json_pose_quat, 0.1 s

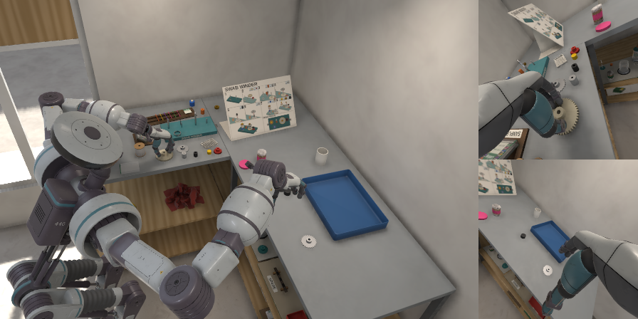R 661 -496 315, 0 0 -100, 100 0 0, 119, tips 21 -14 152, 30 130 154, 6 130 155. L 605 313 30, 0 0 -100, -100 -7 0, 37, tips 21 -29 153, 33 -87 154, 9 -86 154. Base. Camera -129 -1147 1387, 49 57 -66, 78 -63 4
{"right": {"position": [0.661, -0.496, 0.315], "rotation": [0.000, 0.707, 0.707, 0.000], "gripper": 0.119, "thumb": [0.021, -0.014, 0.152], "index": [0.030, 0.130, 0.154], "middle": [0.006, 0.130, 0.155]}, "left": {"position": [0.605, 0.313, 0.030], "rotation": [0.001, -0.730, 0.683, 0.000], "gripper": 0.037, "thumb": [0.021, -0.029, 0.153], "index": [0.033, -0.087, 0.154], "middle": [0.009, -0.086, 0.154]}, "base": [0.000, 0.000, 0.000]}

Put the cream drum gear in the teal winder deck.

{"left": {"rotation": [0.001, -0.730, 0.684, -0.001], "gripper": 0.031, "thumb": [0.021, -0.033, 0.153], "index": [0.033, -0.083, 0.154], "middle": [0.009, -0.082, 0.154]}}
